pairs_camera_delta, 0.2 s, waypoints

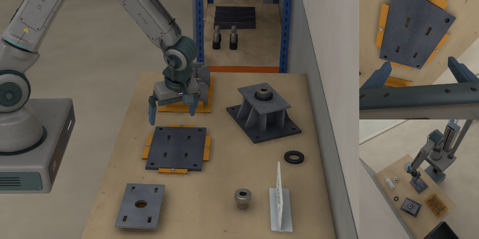R -21 -12 1561, -11 69 72, -91 22 -34, 110. Base. Camera 935, -4 -85 -53

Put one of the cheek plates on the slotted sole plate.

position x=+9 y=-17 z=+31 rotation rx=-5.3 ry=-6.5 rz=-9.0 | base forward=+0 left=+0 turn_left=+0.0
